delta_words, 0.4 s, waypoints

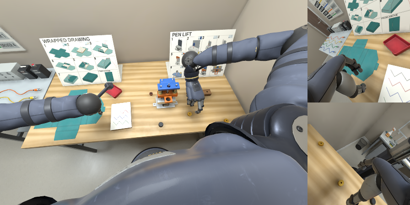R 208 510 285, 2 100 -6, 33 -6 -94, 91, tips 15 -6 125, 24 100 125, 7 100 125, -10 40 66, -21 40 59. L -291 511 240, 0 100 0, 85 0 -53, 30, tips 15 -24 124, 24 -70 125, 6 -69 125, -10 -40 67, -21 -39 60. Base. Head -21 61. Camera 643, 0 87 49, 100 0 0

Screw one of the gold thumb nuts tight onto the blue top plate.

R right 16 down 78 near 12 cw 13 tipright 1 close 1t500500500m500500500r500500500l499500500 L down 1 open 1t501501500i500500500m499500500r500500500l500500500 B500500500 E500500
